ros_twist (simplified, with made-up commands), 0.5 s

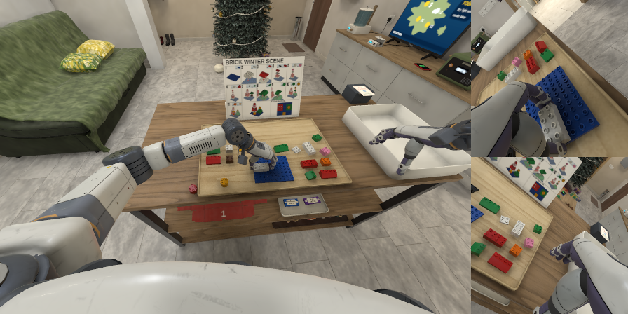R 468 -429 994, 1 0 -100, 98 18 1, 96, tips 15 -12 123, 21 106 124, 4 106 125, -13 107 122, -28 104 102. L 509 -66 829, 1 -4 -100, -15 99 -5, 57, tips 15 -9 125, 24 -82 125, 7 -81 124, -10 -42 56, -22 -42 51. Base. Head 5 51. Camera 120 9 1366, 63 5 -78, 9 -100 0

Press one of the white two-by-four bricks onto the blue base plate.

right_twist: {linear: {x: 0.000, y: 0.000, z: 0.000}, angular: {x: 0.00, y: 0.00, z: 0.00}}
right_gripper: {position: 0.096}
right_thumb: {thumb_x: 0.000, thumb_y: 0.000, thumb_z: 0.000}
right_index: {index_x: 0.000, index_y: 0.000, index_z: 0.000}
right_middle: {middle_x: 0.000, middle_y: 0.000, middle_z: 0.000}
right_ring: {ring_x: 0.000, ring_y: 0.000, ring_z: 0.000}
right_little: {little_x: 0.000, little_y: 0.000, little_z: 0.000}
left_twist: {linear: {x: -0.002, y: -0.001, z: 0.011}, angular: {x: 0.00, y: 0.00, z: 0.00}}
left_gripper: {position: 0.042}
left_thumb: {thumb_x: 0.000, thumb_y: 0.000, thumb_z: 0.000}
left_index: {index_x: 0.000, index_y: 0.000, index_z: 0.000}
left_middle: {middle_x: 0.000, middle_y: 0.000, middle_z: 0.000}
left_ring: {ring_x: 0.000, ring_y: 0.000, ring_z: 0.000}
left_little: {little_x: 0.000, little_y: 0.000, little_z: 0.000}
cmd_vel: {linear: {x: 0.000, y: 0.000}, angular: {z: 0.000}}
head: {pan: 0.00, tilt: 0.00}
